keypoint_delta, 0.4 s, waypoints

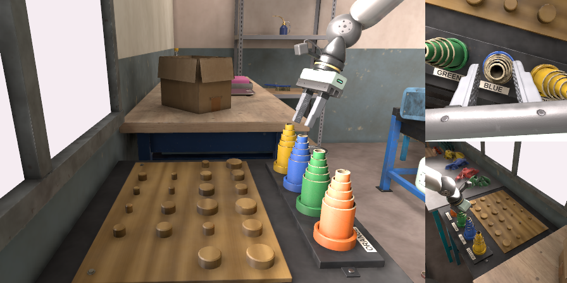R 222 178 745, -38 91 -15, -38 -1 93, 38. Base. Camera 363, 0 30 95, 100 0 0

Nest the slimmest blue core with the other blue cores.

R500432500527501434474500566 B500500500
